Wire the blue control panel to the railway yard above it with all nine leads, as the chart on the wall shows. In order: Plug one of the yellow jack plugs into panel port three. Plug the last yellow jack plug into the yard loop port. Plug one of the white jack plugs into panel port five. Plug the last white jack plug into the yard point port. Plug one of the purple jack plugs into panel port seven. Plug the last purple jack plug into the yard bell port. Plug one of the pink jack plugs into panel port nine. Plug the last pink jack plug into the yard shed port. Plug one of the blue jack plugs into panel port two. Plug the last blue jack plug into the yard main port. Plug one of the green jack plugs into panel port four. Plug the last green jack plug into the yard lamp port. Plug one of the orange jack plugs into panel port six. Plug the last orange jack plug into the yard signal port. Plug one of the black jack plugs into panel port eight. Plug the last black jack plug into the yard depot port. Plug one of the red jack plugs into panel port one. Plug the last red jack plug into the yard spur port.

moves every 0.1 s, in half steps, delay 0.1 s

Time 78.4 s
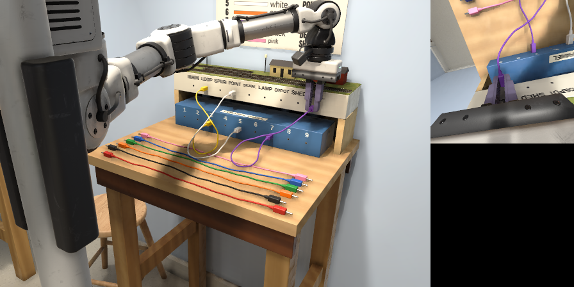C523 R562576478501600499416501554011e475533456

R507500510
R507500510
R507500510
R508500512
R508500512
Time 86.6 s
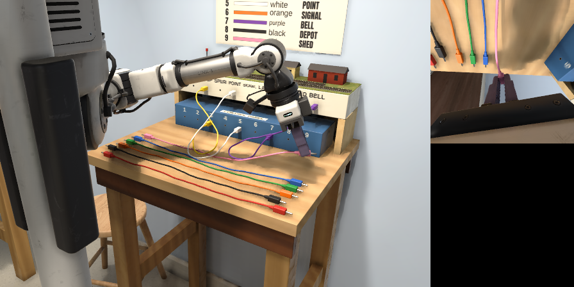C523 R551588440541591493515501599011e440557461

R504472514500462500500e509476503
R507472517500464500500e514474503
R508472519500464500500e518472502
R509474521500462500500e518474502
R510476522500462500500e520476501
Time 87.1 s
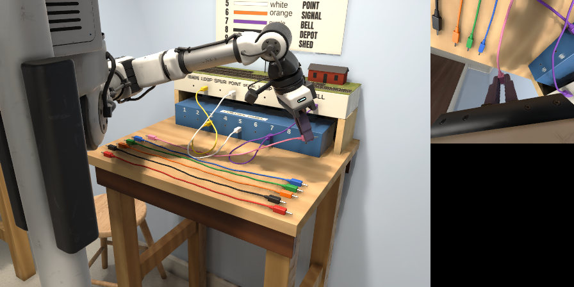C523 R552580444541591507481501598011e443550462

R511480524500464500500e520478501
R512482526502464499500e522474500
R510486527500462500500
R511486528500462500500
R511492528500462500500
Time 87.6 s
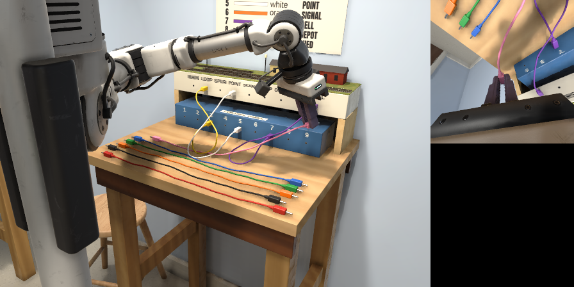C523 R555575451535591521445502583011e451543462

R513494530502464499500
R513498530502464499500
R510508527500462500500e527490497
R509518525500464500500e528494496
R508536519500478500500e513510498
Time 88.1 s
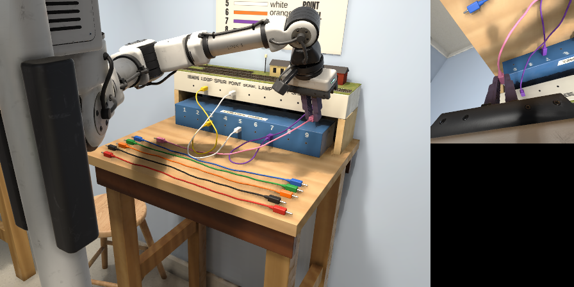C523 R558574458527591531422501562011e457541462

R507554514500492500500e506522501
R505562511
R503564508
R493558512
R485550517
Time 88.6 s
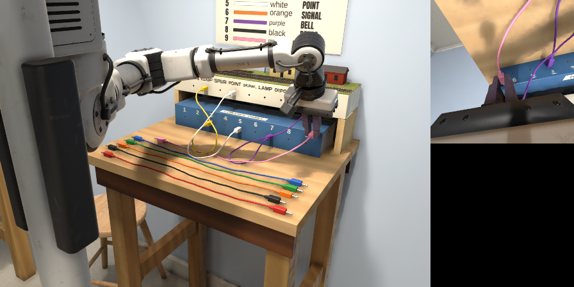C523 R560588462523591533416501554011e458547461

R478536524
R478524524
R485512517
hold
hold
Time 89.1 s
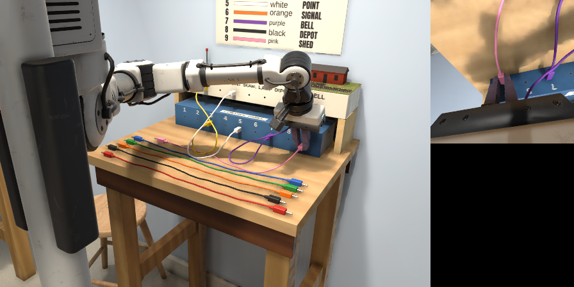C523 R555597467523591533416502554011e452553462

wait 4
R501500502
R503500505e503492501
R504500507
R505500508
R507500510
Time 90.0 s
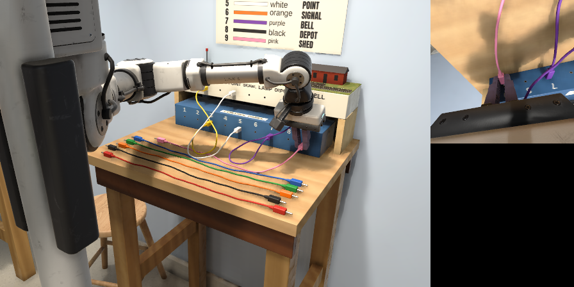C523 R556597468523591534416501554011e453552462

R507500510
R507500510
R507498510
R508498512
R508498512
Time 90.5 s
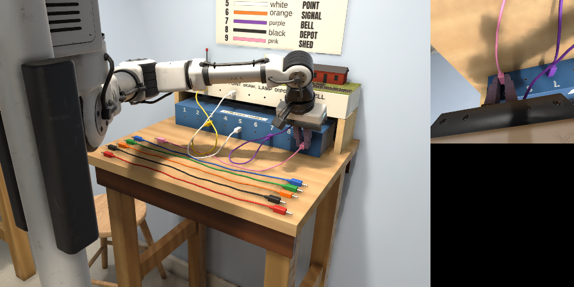C523 R557597470523592533416502554011e454552462

R509498513
R510498515
hold
R503498505
R501498502
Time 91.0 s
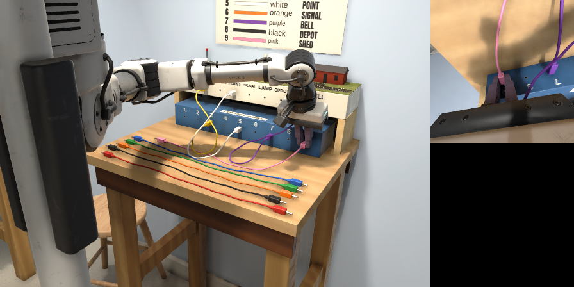C523 R558597471522592532416501554011e455552461

R500498500
hold
R500498500
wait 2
R500498500500500500514
R500498500500500500509
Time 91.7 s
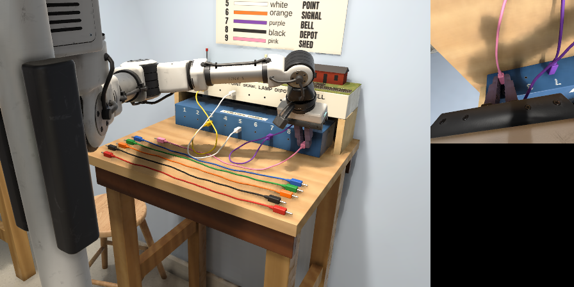C523 R558597471523592533416502554011e455552462

hold
hold
hold
hold
hold
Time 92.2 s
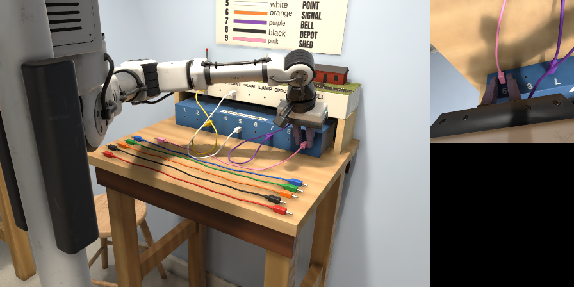C523 R558597471523591533416502554020e455552462

hold
R487482480
R474462460500498500500e485480503
R461448451497490499500e481474503
R452448452494478499500e476476504
R440456467492470498500e471482503
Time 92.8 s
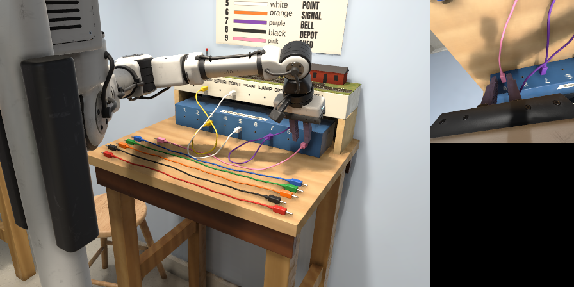C523 R552589463522592533413503550020e450548462

R432466480490466499500
R425478499489464498500e448488501
R422490513489462498500e435476500
R421500525489462498500e431482497
R423506532490462499500e436498494
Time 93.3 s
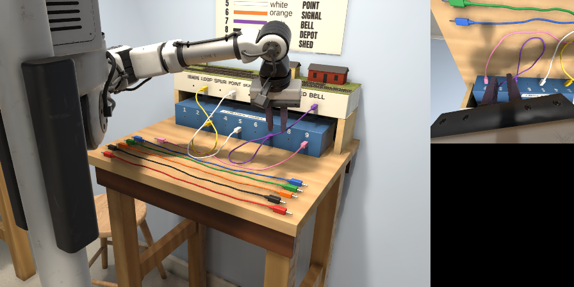C523 R535582461515594531403507523020e439544462

R425508535490464499500e440500492
R428506536489464498500
R428506536489464498500
R427508534489464498500
R427510534490464499500e437478484
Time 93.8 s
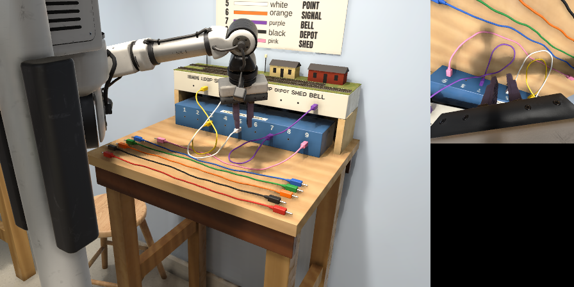C523 R513584471506597525402510485020e419547459

R428508533490464499500e437476481
R427506534490462499500e444494480
R428508533489462498500e448506479
R429506534489464498500
R428506533491464497500
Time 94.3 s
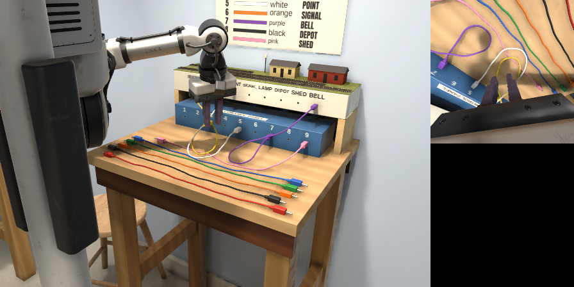C523 R494586480501599516413508452020e405545453

R428508533492464498500
R427508534490464499500
R428508533490464499500
R430510532489464498500e460468476
R432516531491464497500e462468475
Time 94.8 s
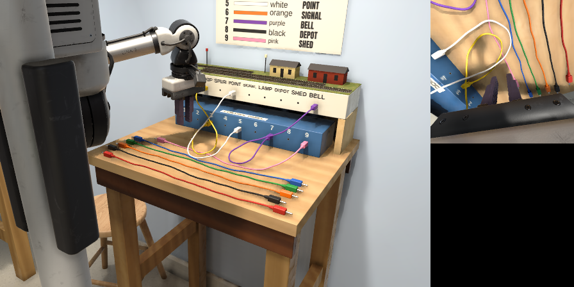C523 R475588489499600506434504425020e394545446

R434520531492466498500e469492478
R450528523493476500500e481514486
R468526516496484501500
R486516507
hold
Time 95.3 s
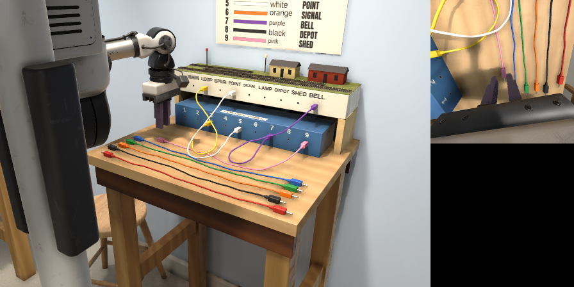C523 R462594495499600500452499412020e389546443

hold
hold
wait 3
R499516498500508500500e494504494
R498532497499514498500e493512493
R498540497501514497500e493516493
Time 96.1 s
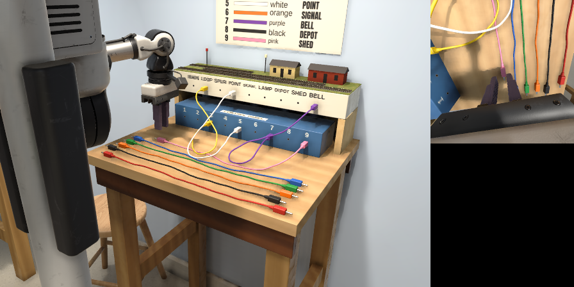C523 R461595495499600500451499413020e389547442

R498540497500512500500
R500532500500508500500
R500524500
hold
R500504500
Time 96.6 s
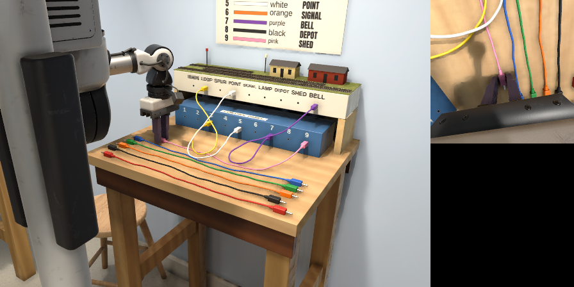C523 R461605495500600500443500418020e388551441

hold
R500500500500500500480
hold
hold
hold
hold
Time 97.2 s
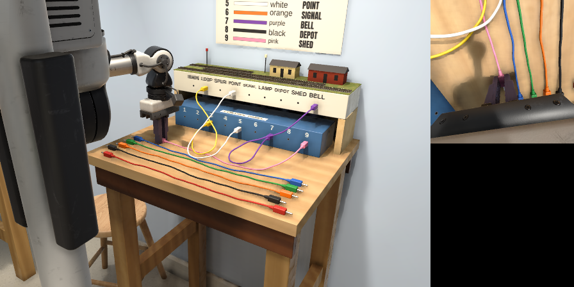C523 R461605495500600500443500418011e388551441

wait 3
R500470500500504500500
R503440501500508500500
R512424497500520500500e504460507
R523422495500530500500e513454513
R541430490500536500500
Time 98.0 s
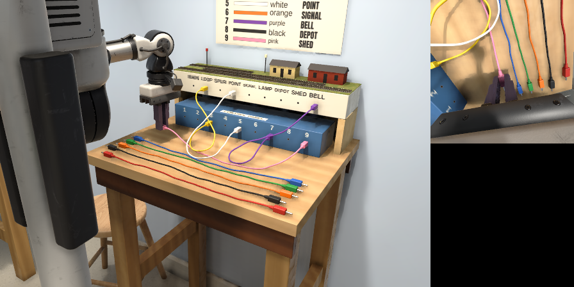C523 R463590494500600500432500426011e389544443

R559442485500536500500
R573460481500538500500
R581472481500538500500e552482533
R582480480500536500500e554484531
R582484480499536498500e561486532
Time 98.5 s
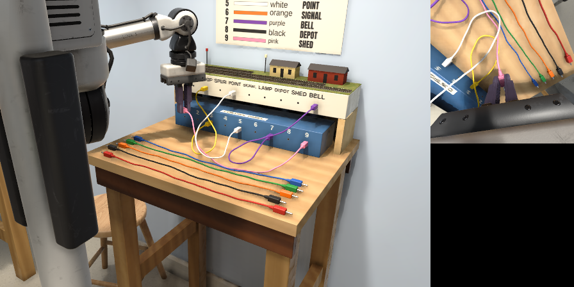C523 R480580490500600500413500451011e398539449

R582486480499536498500e558478527
R585486480500536500500e560460523
R584484478500536500500e565466522
R584486478500536500500e566484521
R582484480501536497500e567488518
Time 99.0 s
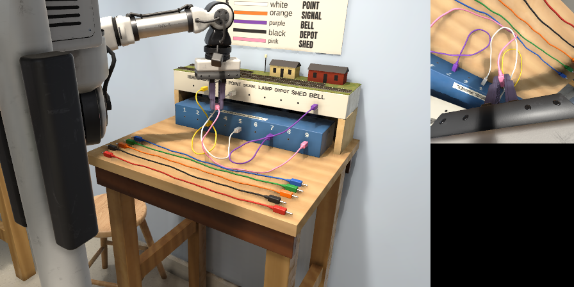C523 R505576483500600500401500486011e419531458

R582484480501536497500
R584484478500536500500
R585486480500536500500
R585486480500538500500
R583488481502538499500e579490503
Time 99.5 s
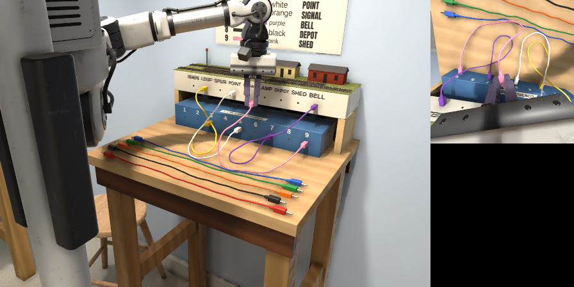C523 R525572479501600499401501516011e435530461

R585492487502536499500e578490499
R585498499500536500500e580496495
R578508516500534500500e579504493
R564520532502532499500e567510492
R543524536502522499500
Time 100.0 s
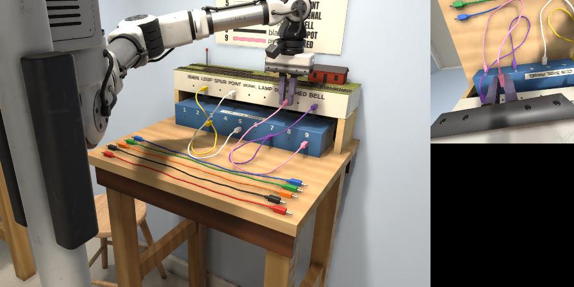C523 R546572478500600499412501548011e457528461

R525520531
R510512519
R503504508
hold
hold
hold
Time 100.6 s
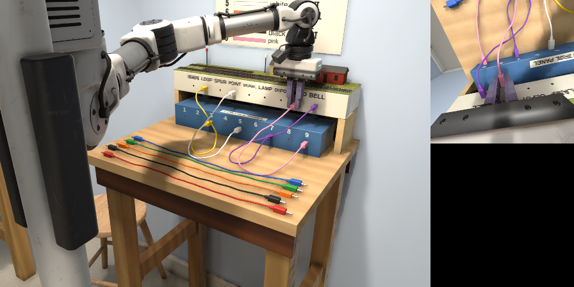C523 R551576484501600500416501554011e465531459

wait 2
R501500502
R501500504
R503500508
R505500508
R507500510
R507500510
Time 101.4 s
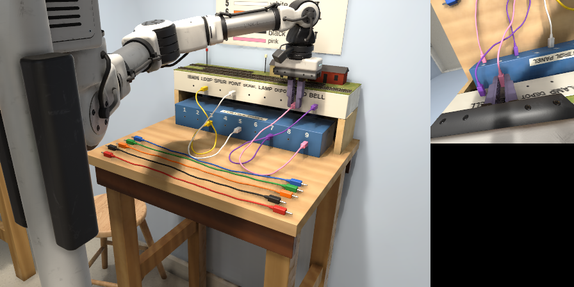C523 R552576485501600500416501554011e466531459

R507500510
R507500510
R508500512
R508500512
R509500513
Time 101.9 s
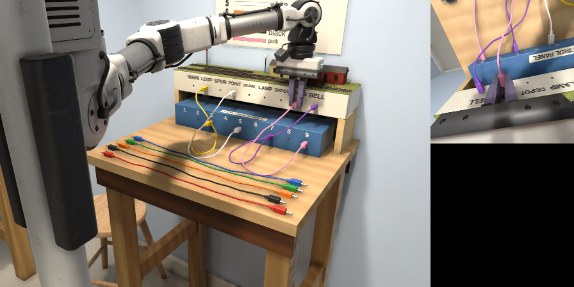C523 R553576487500600499416501554011e469531458

R510500515
hold
R504500507
R501502502
R500502500
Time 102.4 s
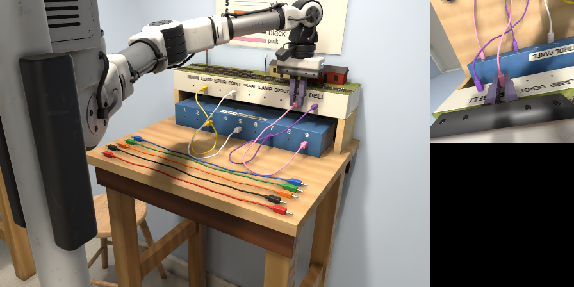C523 R554576488500600499416501554011e470531458

hold
hold
R500500500500502500515
R500500500500502500509
hold
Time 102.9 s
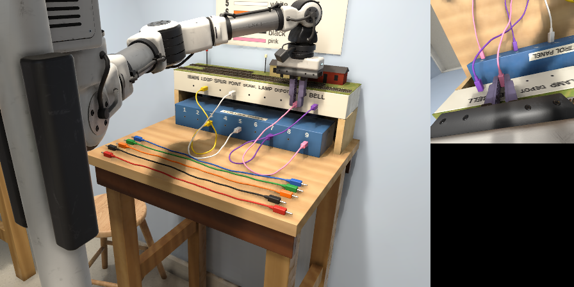C523 R554576488501600499416501554011e469531458

hold
hold
hold
hold
hold
R485478488502494499500
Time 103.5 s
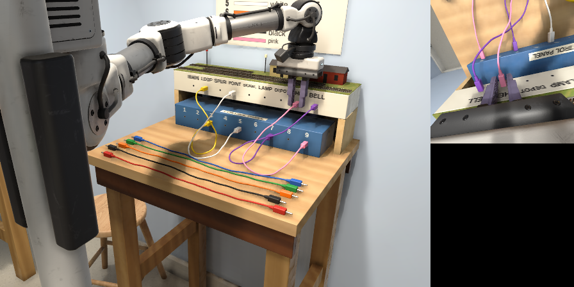C523 R554576488501600500416501554020e469531458

R469460478504488499500e457474507
R445462481507478500500e434472509
R425480492508470502500e423480510
R413500502509464503500e415490508
R410512509509464503500e415498505
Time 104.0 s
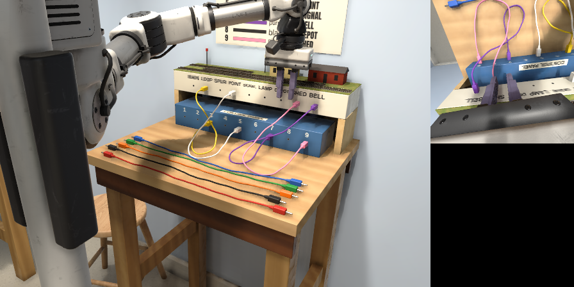C523 R541569485500600506408498538020e451526461

R409516512509464503500e419496500
R411518513511464502500
R412518515511464502500
R412520515509466503500
R411520513509466503500e430500488
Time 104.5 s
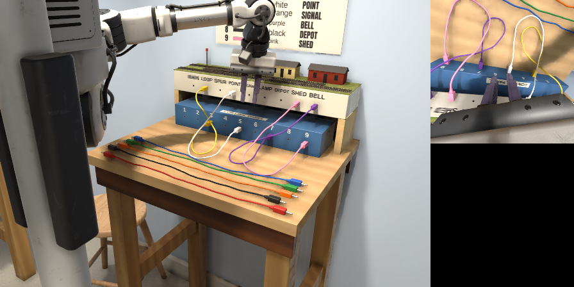C523 R519573488495599514401494508020e434526460

R411518513509464503500e430494484
R411518513511464502500e433496482
R412518512511464502500e436498480
R411518513511464502500
R411518513509466503500
